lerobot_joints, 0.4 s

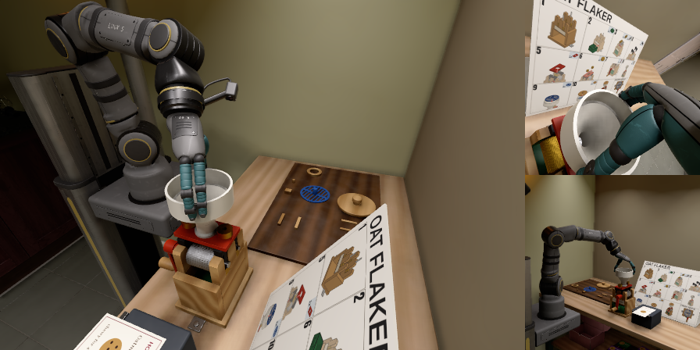R joints -35 -16 -51 110 -45 58 60, 401 -212 242, 2 0 -100, 49 -87 1, 81, tips 14 -15 101, 18 92 102, 3 91 105. Torso joints 528. Base. Camera 602 -468 453, -31 80 -51, 94 35 -2
{"j1.pos": -35.4, "j2.pos": -16.3, "j3.pos": -51.0, "j4.pos": 109.7, "j5.pos": -44.6, "j6.pos": 57.9, "j7.pos": 60.4, "grip.pos": 100, "thumb_x.pos": 13.5, "thumb_y.pos": -15.1, "thumb_z.pos": 100.5, "index_x.pos": 18.1, "index_y.pos": 92.3, "index_z.pos": 101.7, "middle_x.pos": 3.2, "middle_y.pos": 91.1, "middle_z.pos": 105.1, "t1.pos": 527.6, "forward.pos": 0.0, "left.pos": 0.0, "turn_left.pos": 0.0}

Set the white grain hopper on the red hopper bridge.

{"j1.pos": -35.4, "j2.pos": -16.0, "j3.pos": -51.1, "j4.pos": 110.0, "j5.pos": -44.5, "j6.pos": 57.5, "j7.pos": 60.5, "grip.pos": 100, "thumb_x.pos": 13.5, "thumb_y.pos": -14.7, "thumb_z.pos": 100.5, "index_x.pos": 18.1, "index_y.pos": 91.3, "index_z.pos": 102.2, "middle_x.pos": 3.3, "middle_y.pos": 90.6, "middle_z.pos": 105.1, "t1.pos": 527.6, "forward.pos": -0.1, "left.pos": 0.0, "turn_left.pos": 0.0}
